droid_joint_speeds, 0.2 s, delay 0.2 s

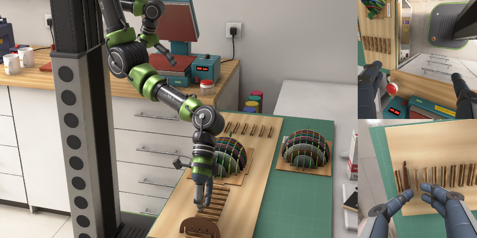R joints 26 14 63 -39 -64 -102, 486 -488 101, 0 1 -100, 0 100 1, 13, tips 0 -16 145, 12 14 147, -12 14 147. L joints 2 -60 143 -1 -105 -2, 110 221 260, 31 0 -95, -95 0 -31, 126, tips 0 75 145, 12 -74 147, -12 -74 147. Torso joints 820. Base. Camera 768 -1591 859, -27 87 -40, 96 29 -2

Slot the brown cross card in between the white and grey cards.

[0.00, -0.01, 0.00, -0.02, 0.01, 0.02, 0.90, 0.000, 0.000, 0.000, 0.000, 0.000, 0.000, 0.000, 0.000, 0.000, -0.03, 0.00, 0.00, 0.01, 0.00, 0.03, 0.00, 0.000, 0.000, 0.000, 0.000, 0.000, 0.000, 0.000, 0.000, 0.000, 0.000, 0.000, 0.000, 0.00]
